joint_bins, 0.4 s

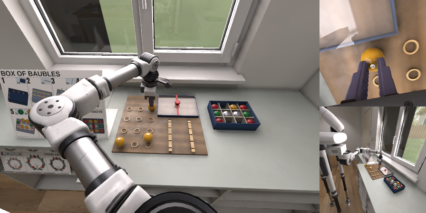R joints -70 97 92 94 83 88 52, 740 206 60, 0 0 -100, -97 -24 0, 15. Torso joints 546. Base. Head 16 45. Camera 248 22 560, 68 19 -71, 28 -96 0

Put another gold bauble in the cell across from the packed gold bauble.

129 128 128 127 127 129 129 7 128 128 128 128 128 128
